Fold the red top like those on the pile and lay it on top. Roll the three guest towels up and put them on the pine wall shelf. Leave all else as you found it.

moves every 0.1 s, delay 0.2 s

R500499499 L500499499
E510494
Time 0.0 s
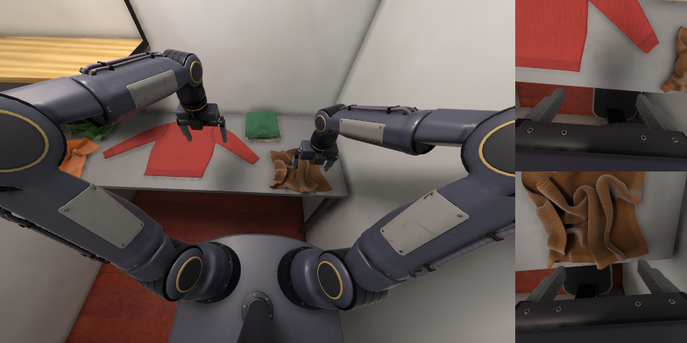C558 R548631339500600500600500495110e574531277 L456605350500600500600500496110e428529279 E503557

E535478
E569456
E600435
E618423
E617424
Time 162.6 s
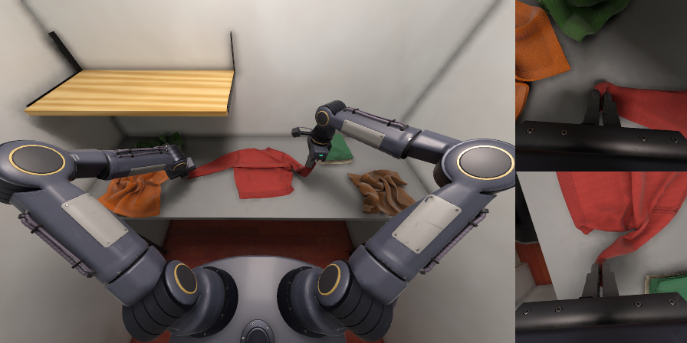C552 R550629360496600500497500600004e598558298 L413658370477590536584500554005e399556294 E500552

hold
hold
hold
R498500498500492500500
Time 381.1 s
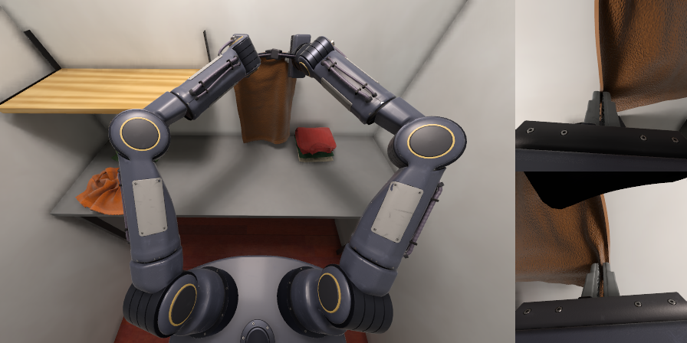C552 R526556428483530594500405531005e577553308 L482556429487531594500595469004e442553313 E500552

hold
L500499498
hold
R500501498 L500501498
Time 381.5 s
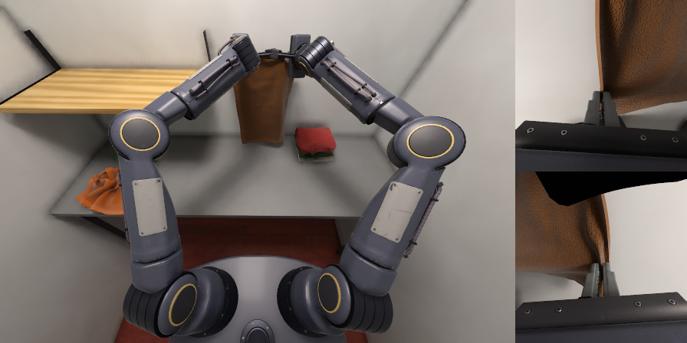C552 R526556429483530594500405531005e577553308 L482555429487531594500595469004e442553313 E500552

R500506496499500500500 L500507496499500500500
R500512495498500500500 L499512495498500500500
R499515493498500500500 L499515493498500500500
R499517491497500500500 L499518491497500500500
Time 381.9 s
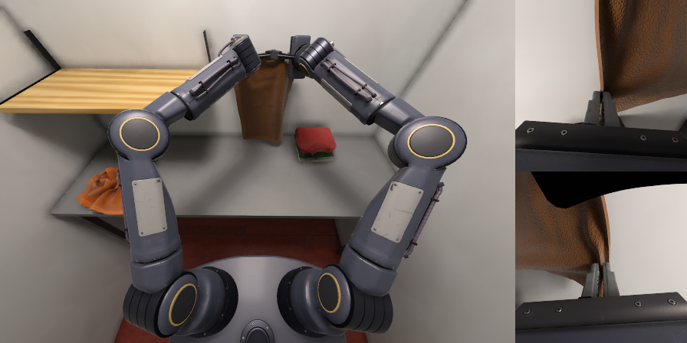C552 R526558428483532593500405532005e578553307 L482558428487532594500595468004e441552313 E500552

R500520488497500500500 L499521488496500500500e490501499
R500523486496501500500 L499523485496500500500
R499525483495501499500 L499525482496501500500
R499526479495501499500 L499527479495501499500
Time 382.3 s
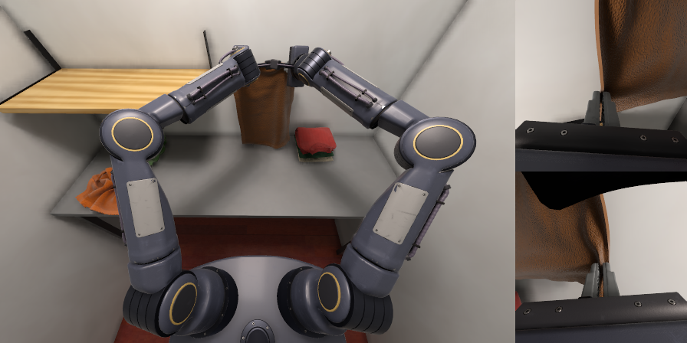C552 R526567424483536592501407536005e580551304 L482567424487536592499593463004e437552312 E500552

R500529475494501500500e508496490 L500529475494501499500
R500532473493501500500 L500531472493502499500
R499534471492501499500 L500534469492502499500
R499534469492501499500 L499535467492502499500
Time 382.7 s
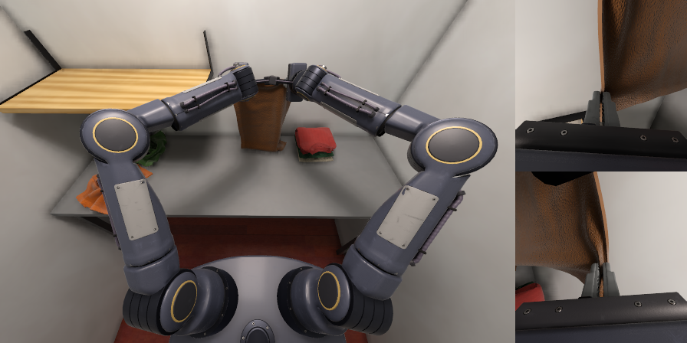C552 R526577416485542589501410543005e582549300 L482577416489542590500590457004e432549308 E500552

R499536466491501499500 L499536464491502499500e486497491
R500537464491501499500 L499536463490502499500e486498492
R500539462490502499500 L499538461490502498500
R500538462490502499500 L500538460490503498500
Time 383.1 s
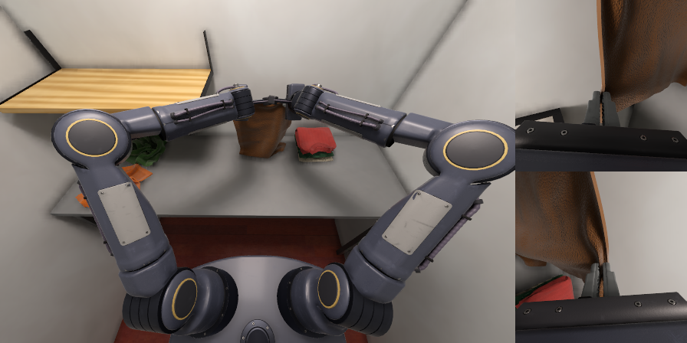C552 R526592403487552584500415553005e584546294 L482592403492553585499585447004e426547304 E500552

R499538460489501499500 L499539459489503498500
R499539460488501499500e504499495 L499539458488503498500
R500538460488501499500e504500498 L499538458488502498500
R500538460488501499500 L499538458488502498500
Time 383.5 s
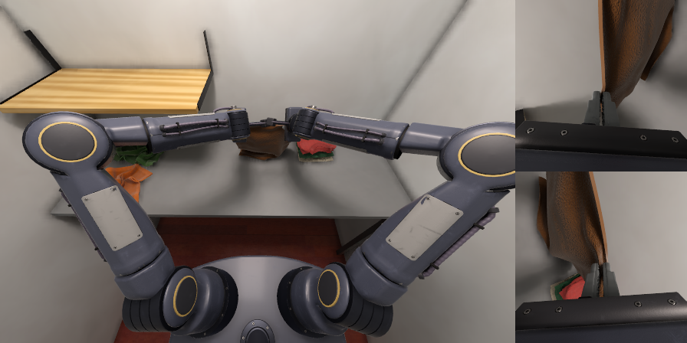C552 R526608388489564576500424564005e585543291 L482608387497564576499576435004e422545299 E500552

R500536460487501499500 L500536458487502498500
R500535461487501499500 L499535460486502498500e492504499
R499534462486501499500 L499534461486502498500e491506501
R499534462486501499500 L499534461486502498500
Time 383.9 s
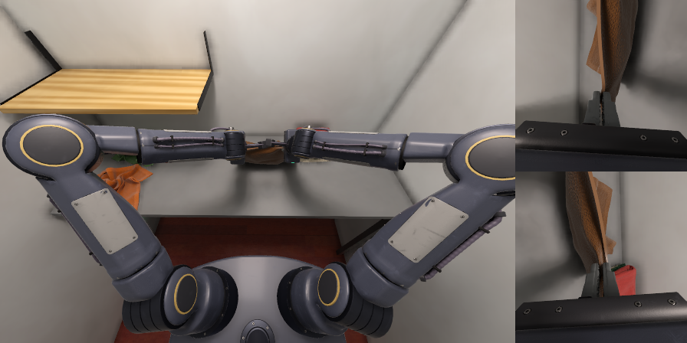C552 R526625370491578562501437578005e586543290 L482625368501578562499562422004e419545297 E500552

R499532464485501499500 L500531462486502498500
R500529465485500499500 L500530464485501498500
R500526468485500499500 L500527468485501498500
R500525470485500500500 L500525470484501498500
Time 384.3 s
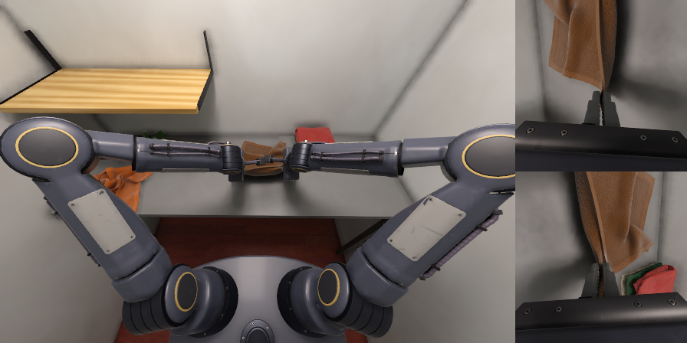C552 R526638355493589545501455589005e586545292 L481638353505589545499546411004e417547298 E500552

R500524470483500501500 L499523469482501498500
R500521471481500501500e509517516 L500521471482501498500e491517513
R499516476483500501500 L500517476483500498500
R499512483486500501500 L500512483486500499500
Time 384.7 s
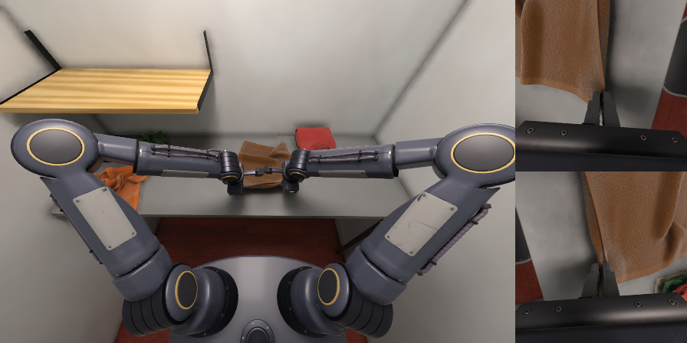C552 R526647345493596527501473596005e588550297 L481647342508596526499526403004e414552302 E500552

R500510485487499501500 L499510485487500500500
R500509487487500501500 L499509487488500500500
R500507489488500501500 L499507489488500499500
R500505491488500501500 L500505492488500499500
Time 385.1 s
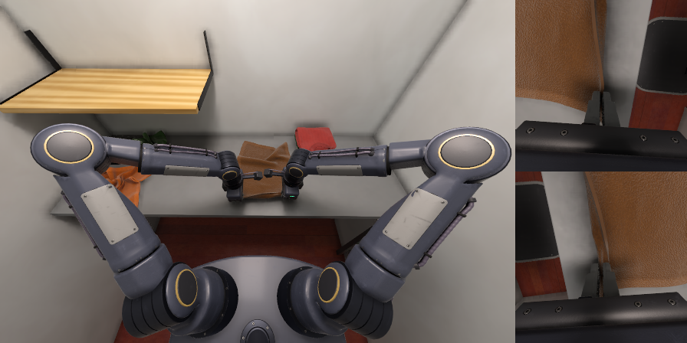C552 R526653338491599506501494600005e590555302 L481653335509599506499506400003e412557307 E500552

R500504493489500501500 L500504493488500499500
R500503496487500501500 L500503495487500500500
R500501501484500501500 L500501500484500500500
R500499507482500501500 L500499507482500500500
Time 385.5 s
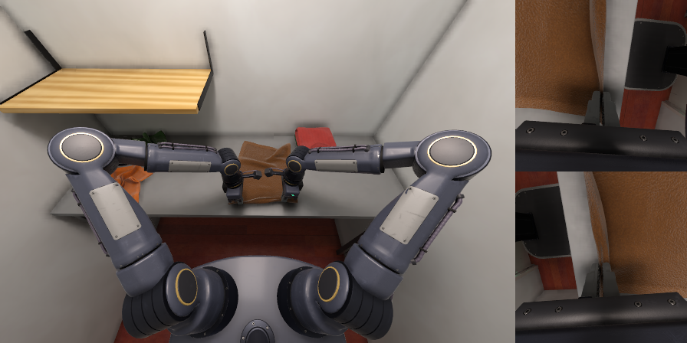C552 R526655334489599487501513599005e591561306 L481655332510599487499487401003e411563311 E500552

R500498514482500501500 L500498513482500499500
R500498518482500501500 L500498516482500499500
R500498518483501501500 L500498518483500499500e512530522
R500499516484501500500 L500499519484499500500e514530521
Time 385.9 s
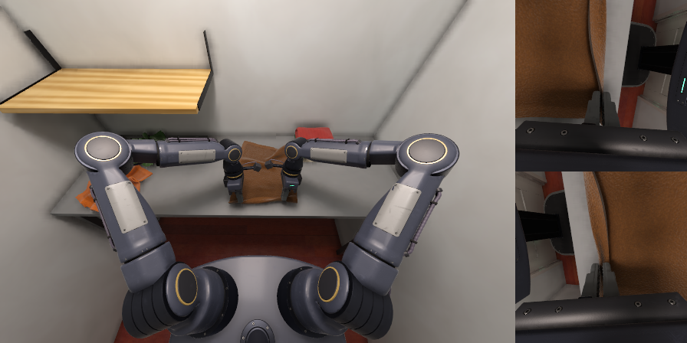C552 R526655339488593465500535594005e589571315 L481655335511593465499465406003e413573319 E500552

R500500513485500500500 L500500518485499500500
R500502510486500501500 L500502516486500500500
R500503509487500501500 L500503516487500499500
R501504507488501500500 L500504516488500500500
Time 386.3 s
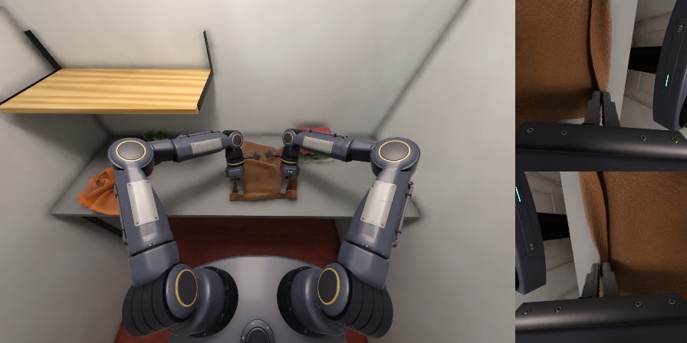C552 R526655345487581443500557582005e583581323 L481655344512581443499442418003e419584326 E500552

R500506506489501500500 L500506517489499500500
R500506504491501500500 L500506515491499500500
R500503502 L500504508
R500500500498500500500
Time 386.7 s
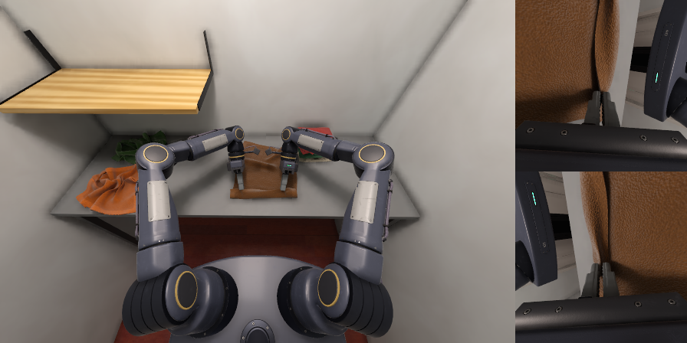C552 R526657348486572432501569573005e578590328 L481657350513572432499431427003e427594331 E500552

hold
hold
R500500503 L500500505
R500501506 L500500509
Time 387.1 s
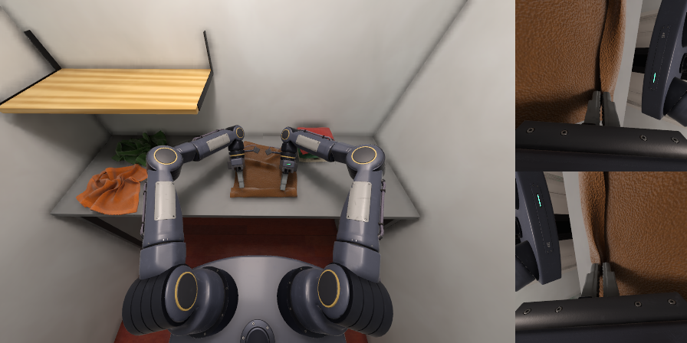C552 R526657349485570430501571570005e577591329 L481658351513570430500429429003e428595332 E500552

R500500504 L500500507
R500499500501500500515 L500499501500500500517
R500497498 L499497498
R500496498500500500519 L499496498500500500521
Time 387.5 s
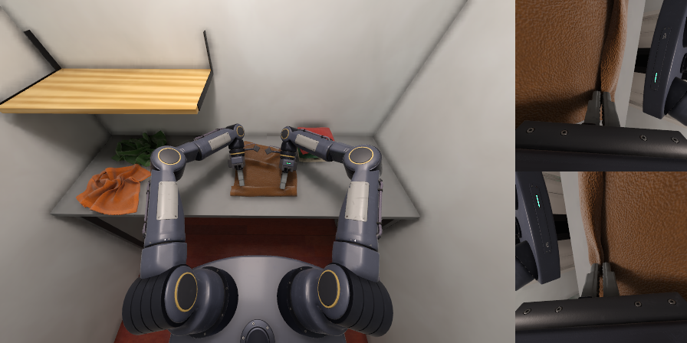C552 R526658350485570430501571571005e576592329 L482658354513570430500429429003e430596332 E500552

R500495499e500504501 L500495499
R500494501501500500513 L501494500
R500492505504500500500 L500492504503500500500
R500489508507500500500 L500489508507500500504
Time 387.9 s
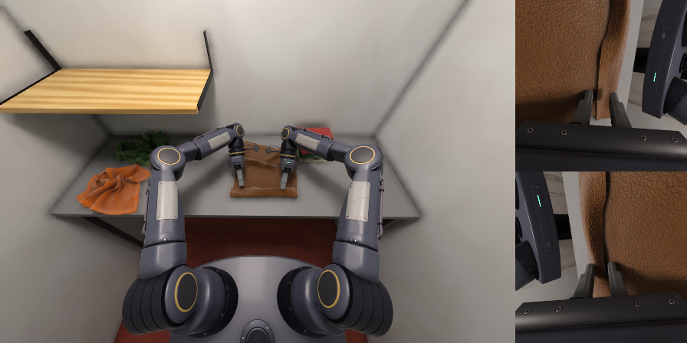C552 R526656350486570430501571571026e577591329 L481656354513570430500429429024e430595332 E500552

R499488510511500500500 L500488510512500500500
R500488509514500500505 L500488509515500500503
R500490505517500500500 L499490505517500500500
R500492500517500500503 L500492500517500499503
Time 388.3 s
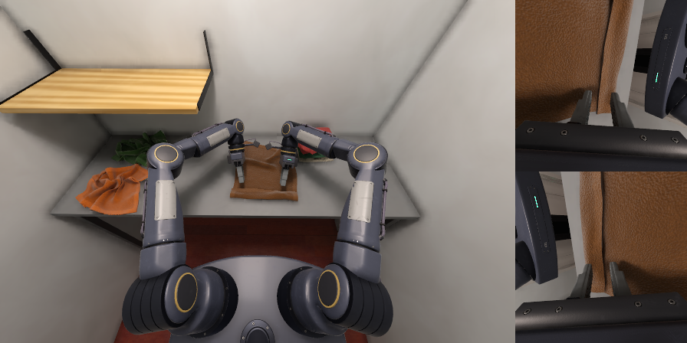C552 R526652354485579441501560580031e578585327 L482652358513580441500440420031e428588330 E500552

R500493497519500500500 L500493498518500499500e479477485
R500493496519500500504 L500493496519500500504e479477484
R500495495519500500500 L500494495520500500500e481475482
R500496495519500500500 L500496494519500500500
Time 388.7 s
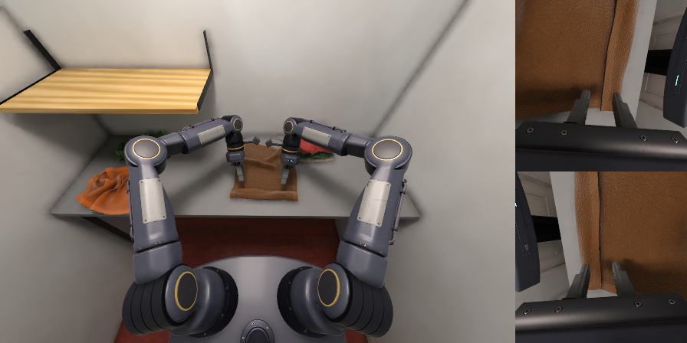C552 R526649354486591460501540592038e585573319 L482649358514590460499459409039e420578324 E500552

R500498494519500500500 L499498493518500499500
R500499493518500501503 L499499492518500499503
R500499492517500502500 L500499490517500498500
R500499491517500503500e512484477 L500499488517500497500
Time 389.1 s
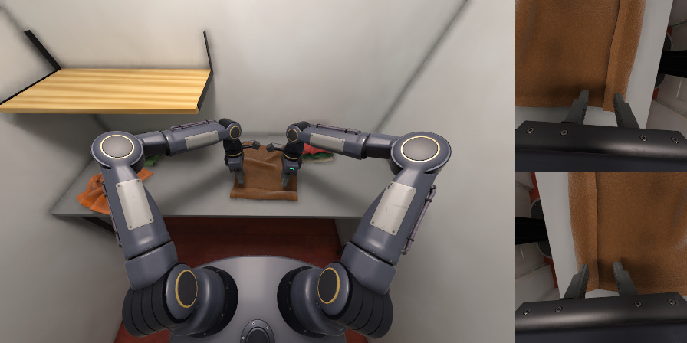C552 R526648352485598489501511599041e590563310 L481648356514598489499489401041e414568316 E500552

R500499489517500504500 L500499485517500496500
R500500488516500504503 L500500483516500495503
R500500487516500505500 L500500482516501494500
R500500487514499505500 L499500482514501495500
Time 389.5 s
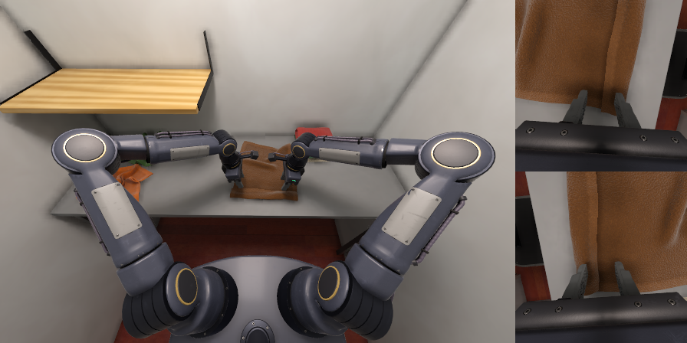C552 R526648348481597512501487599044e594556299 L481648350519597512499513401044e409559306 E500552

R500500490509499503500 L500500487509501497500
L500500495
hold
R500499500500500500500
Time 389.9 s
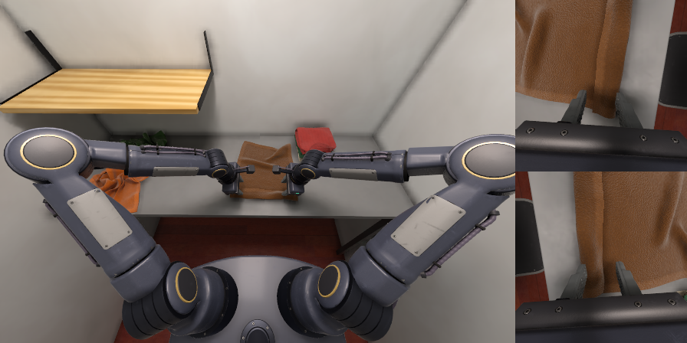C552 R526648345476594525501474597044e594551293 L481649346524594525499526403044e408553300 E500552

R500500498500500500493 L500500498500500500493
R501509493498502495500 L502508496498500504500
R502518489496505491486 L504517493497500509486e516508521
R502521490496505490500 L504521494497500510500
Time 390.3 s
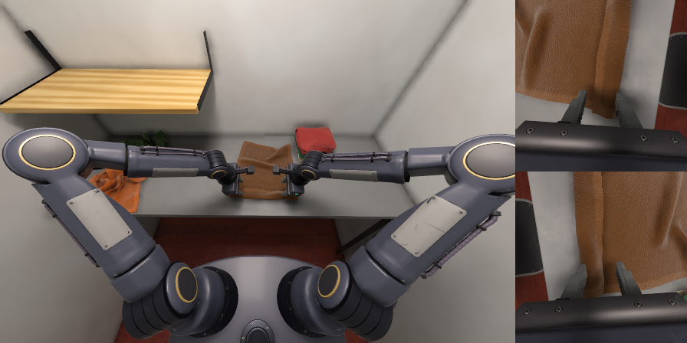C552 R526650344478595525501475597044e593551294 L481650345522594524498525403044e409553301 E500552

R502518493497504492500 L503518495498500508500
R501515495499502495500 L501515497498500505500
R500512497500501497500 L501513498499500503500
R500510499 L500510499
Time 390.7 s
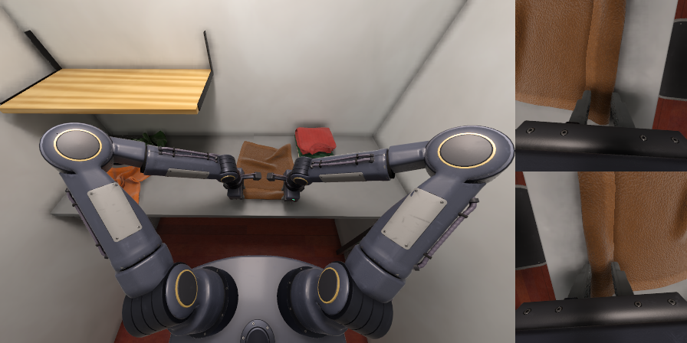C552 R527657341490597521504479598030e587552301 L483657343512597521496521402030e415557309 E500552

R500507500499500499495 L500507499500500501495
R500503500498500500500 L499503499498500501500
R500501500495500500496 L500501500496500501490
R500500501492500500500 L500500501492499500500
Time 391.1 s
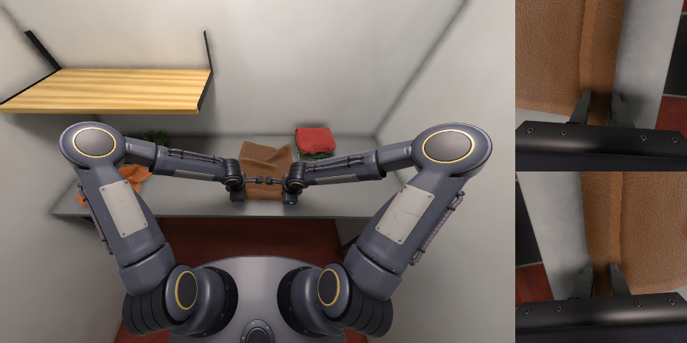C552 R527661341492598520504480598025e586554304 L483661343509598519495519402028e417559311 E500552

R500500502488500500495 L500500502488500500496
R500500503486500501500 L500499503486500500500
R500500503486500501496 L500500503486500501496
R500499503487500501500 L500499502487500501500
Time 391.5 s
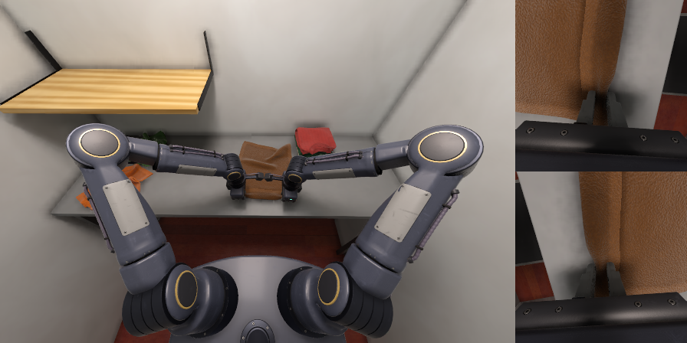C552 R527661342492599508504493600017e588558307 L483661344509599507495507400017e416563314 E500552

R500499502489500501494 L500499502489500500493
R500500501491500501494 L500499502492500500493
R500500500494500500500 L500500501494500500500
R500500500497500500500
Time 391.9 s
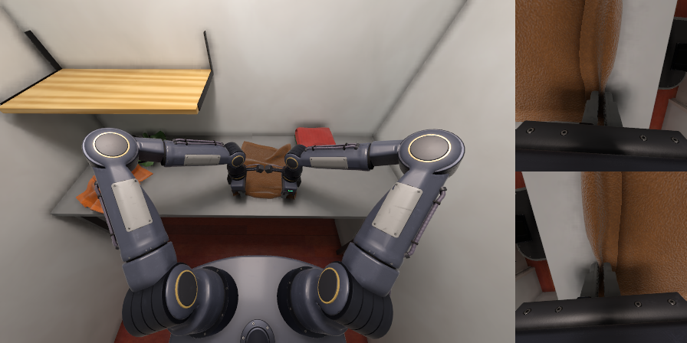C552 R527661343491599491504510599006e589564311 L483661345509599490496490401007e416569318 E500552

R500499499 L499499499
R500496494499500500500e504502498 L499496493499500501500
R500492487498500500500e505499495 L499493486497500500500
R500488478495500501500e505494492 L500488477495500500500
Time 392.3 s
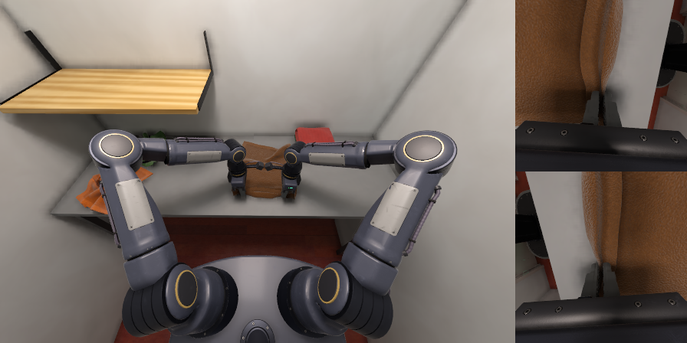C552 R527660343491599486504514599006e589565311 L483660345509599486495486401007e416569318 E500552

R500484473493500501500e505491490 L499484472494500500500
R500485475492500502500 L500485474492500500500
R500488481491500502500 L500488481491500499500
R499494492489501502500 L500494492489499499500
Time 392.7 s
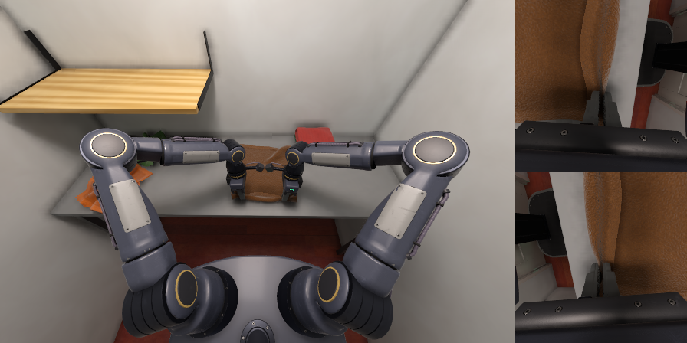C552 R527654334489597478504523597005e591562308 L483654335508597477495477403006e414566315 E500552

R499499501487501501500 L500499500487499499500
R500502506487500501500 L500501505486500500500
R500501506488500501500 L500501506488500500500
R500501506489500501500 L500501506489500500500
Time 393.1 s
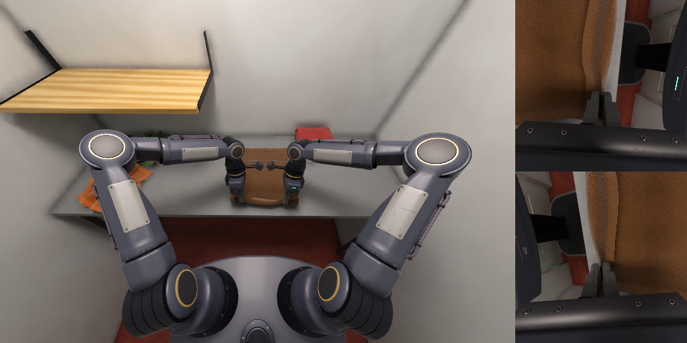C552 R527653333487592462504539592005e591567311 L483653334510592461496461408006e415571318 E500552

R500501506489500501500 L499502506489500500500
R500502507489500501500 L500502507489500500500e507522513
R500502507489501501500 L500502508489499500500
R500502508489501501500 L500502508489499500500
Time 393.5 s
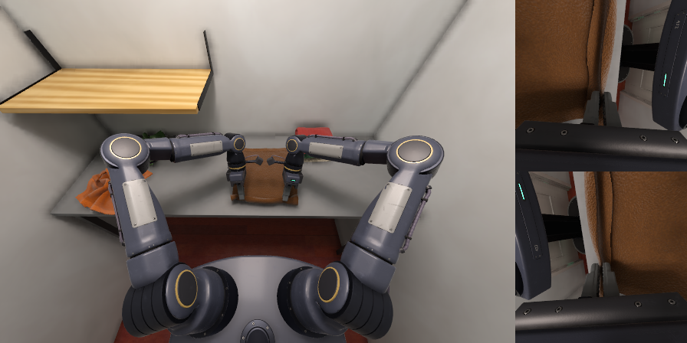C552 R527654335486585450504551586005e589574317 L483654337510585449496449414006e418578324 E500552

R500502508489500501500 L500502508489500500500
R500502510487500501500 L500502510486500500500
R500503511485500501500 L500503511484499500490
R500504510487501501500 L500504510487499500500
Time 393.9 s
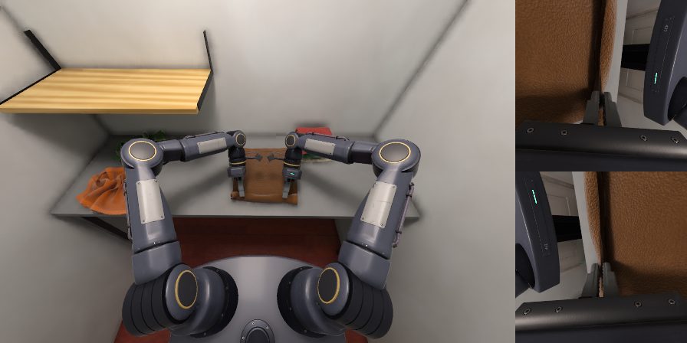C552 R527655339484576437503564576005e585582323 L483655340510576436496436424006e423587329 E500552

R499504506490500500500 L500504506491500500500
R500502499495500500500 L500502499
R500502495 L499502495
L499501495500500501500
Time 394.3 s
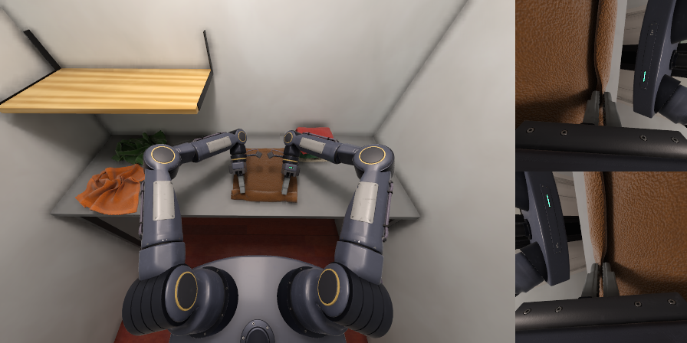C552 R527656342483564425503577564005e580590327 L483656344511564424497424436005e428595332 E500552

R500500498
hold
L500499499
hold
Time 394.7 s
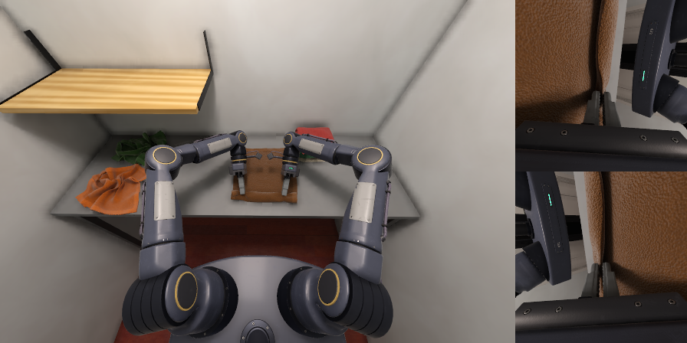C552 R527657341483564425503577564005e581590327 L483657343510564424497423436005e428594332 E500552

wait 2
R499499498 L500499498
R499498497500500500515 L500498498500500500515
R500497497 L500497498
R500496498500500500519 L500496499500500500519
R500496500 L500496499
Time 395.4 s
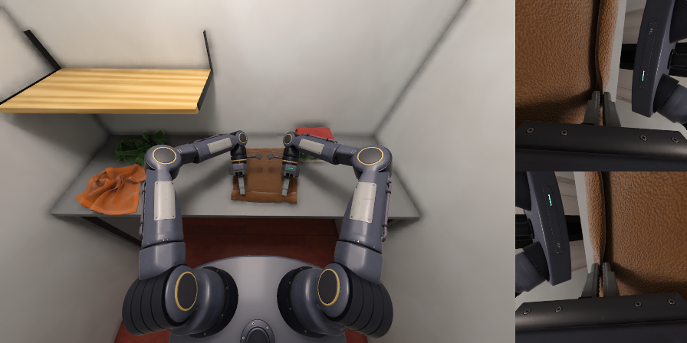C552 R527656341483564425503577564005e581590327 L483656343510564424497423436005e427594331 E500552

R500495502501500500511 L500495501501500500515
R500492506504500500500 L500492505503500499500
R500490509507500500500 L500490510507500499500
R500489511511500499500 L500489511511500500500
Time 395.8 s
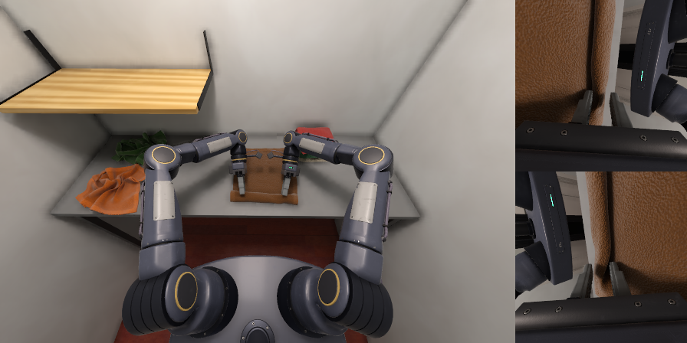C552 R527654342483565426503575566026e581588327 L483654343511565425497424435026e427592331 E500552

R500489510515500499506e506483492 L500489510515500500506
R499490505518500499500 L500490505518500499500
R500492500519500499504 L499491501519500499504
R500494497517500499500 L499493497517500499500e483478486
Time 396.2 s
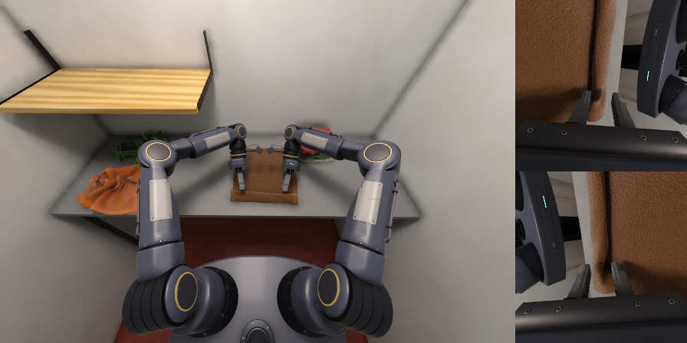C552 R527651346483576437503564577032e583581323 L483651348511576436497436423032e425584328 E500552

R500495497515500500500 L500495497515500499500
R500496498513500500500 L500497498513500499500
R500496498513500500504 L500497498513500499504
R500497497512500500500 L500497497512500499500
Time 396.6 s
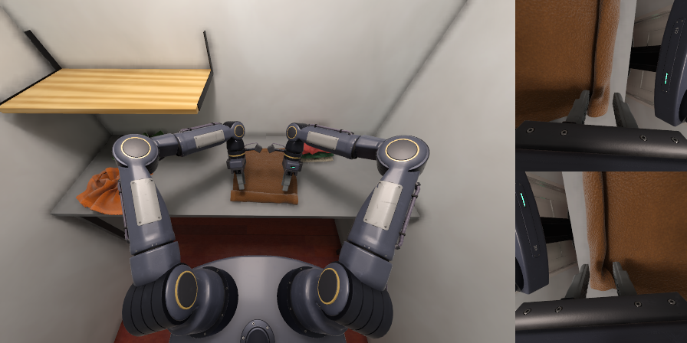C552 R527649346484590459504542590036e588571316 L483649347512590457496457410036e419575323 E500552

R500497497511500499500 L500497496511500500500
R500498497511500499500 L500498497511500500500
R500498497512500500500 L500498497512499499500
R500499495514500500500 L499498496515499499500
